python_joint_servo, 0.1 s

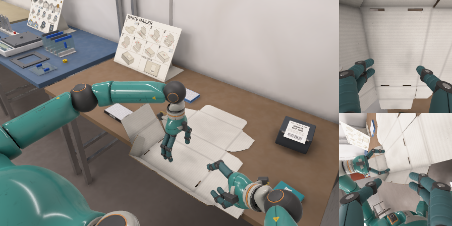R joints 114 138 -90 125 -23 52 -70, 395 -335 987, 43 72 -55, -28 -47 -83, 59, tips 0 -39 146, 12 37 146, -12 37 146. L joints 130 16 -72 58 -81 92 59, 519 -156 916, -1 -10 -100, 98 -22 1, 92, tips 0 55 145, 12 -54 147, -12 -54 146. Torso joints 354. Base. Camera -74 -439 1577, 70 38 -60, 48 -88 1
right.servo_j([1.995, 2.406, -1.564, 2.173, -0.406, 0.913, -1.219])
right.gripper.move(0.059)
right.move_thumb(0.000, -0.039, 0.146)
right.move_index(0.012, 0.037, 0.146)
right.move_middle(-0.012, 0.037, 0.146)
left.servo_j([2.265, 0.274, -1.251, 1.010, -1.422, 1.610, 1.024])
left.gripper.move(0.092)
left.move_thumb(0.000, 0.055, 0.145)
left.move_index(0.012, -0.054, 0.147)
left.move_middle(-0.012, -0.054, 0.146)
torso.move(0.354)
base.move(0.000, 0.000, 0.000)

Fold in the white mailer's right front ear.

right.servo_j([1.995, 2.406, -1.563, 2.174, -0.407, 0.912, -1.217])
right.gripper.move(0.060)
right.move_index(0.012, 0.038, 0.146)
left.servo_j([2.203, 0.237, -1.276, 0.986, -1.439, 1.556, 1.048])
